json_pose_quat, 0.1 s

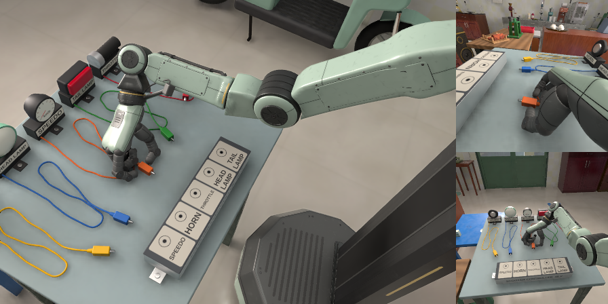R 625 99 -2, -46 21 -87, 42 91 0, 17, tips 22 31 129, 23 82 130, 8 52 90, -13 49 80. Base. Camera 407 545 827, 3 -56 -83, -96 -24 13
{"arm": {"position": [0.625, 0.099, -0.002], "rotation": [0.253, -0.208, -0.943, -0.055], "gripper": 0.017, "thumb": [0.022, 0.031, 0.129], "index": [0.023, 0.082, 0.130], "middle": [0.008, 0.052, 0.090], "ring": [-0.013, 0.049, 0.080]}, "base": [0.000, 0.000, 0.000]}

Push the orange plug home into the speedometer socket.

{"arm": {"position": [0.625, 0.098, -0.002], "ring": [-0.014, 0.049, 0.080]}}
